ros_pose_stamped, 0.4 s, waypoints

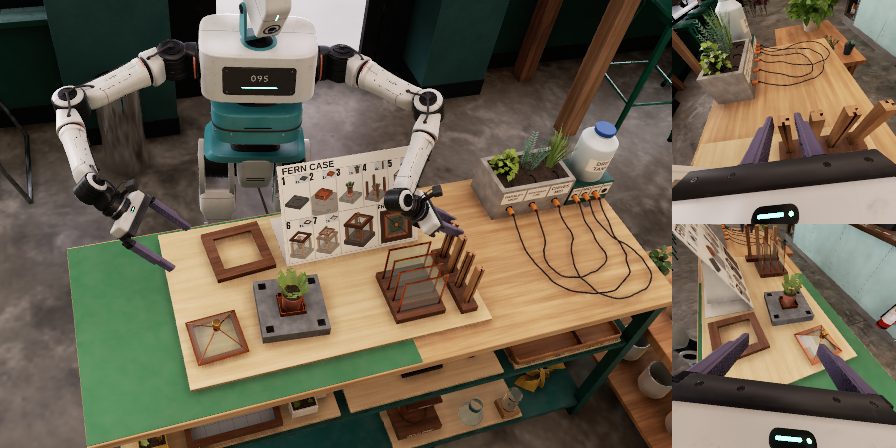R 564 -223 200, 20 76 -62, 97 -26 0, 128. L 487 548 168, -16 78 -60, 98 20 0, 38. Base. Camera 1706 -90 1600, -65 15 -75, 11 99 11
right_pose: {position: {x: 0.5642, y: -0.2234, z: 0.1999}, orientation: {x: -0.714, y: -0.548, z: -0.345, w: 0.267}}
right_gripper: {position: 0.1275}
left_pose: {position: {x: 0.4874, y: 0.5484, z: 0.1678}, orientation: {x: -0.566, y: -0.694, z: -0.281, w: 0.345}}
left_gripper: {position: 0.0385}
base: {forward: 0.0000, left: 0.0000, turn_left: 0.000}

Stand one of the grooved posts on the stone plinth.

right_pose: {position: {x: 0.5642, y: -0.2234, z: 0.2000}, orientation: {x: -0.714, y: -0.548, z: -0.345, w: 0.267}}
left_pose: {position: {x: 0.4865, y: 0.5509, z: 0.1619}, orientation: {x: -0.567, y: -0.694, z: -0.282, w: 0.344}}
left_gripper: {position: 0.0005}
